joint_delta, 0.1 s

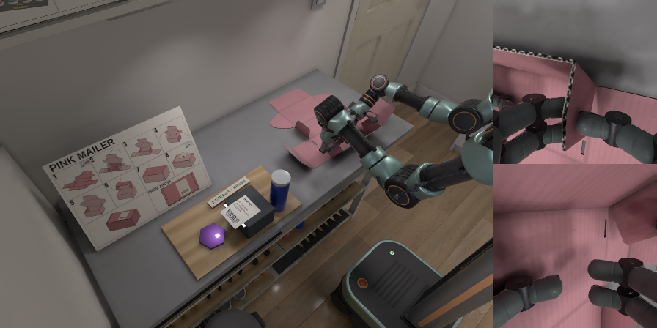R joints 24 -8 63 41 -84 -90, 544 10 30, 2 75 -66, -1 66 75, 19, tips 0 -18 128, 12 18 131, -12 18 131. L joints 18 -6 90 17 -107 -83, 501 111 63, -1 -38 -92, 0 92 -38, 0, tips 0 10 127, 12 -8 130, -12 -7 132. Torso joints 775. Base. Camera 74 888 913, 50 -42 -76, -63 -77 0

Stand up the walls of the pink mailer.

R501507469522512485513t500487505i500500500m500500500 L527499445488533490500t500490495i500510495m500510492 T499 B500500500
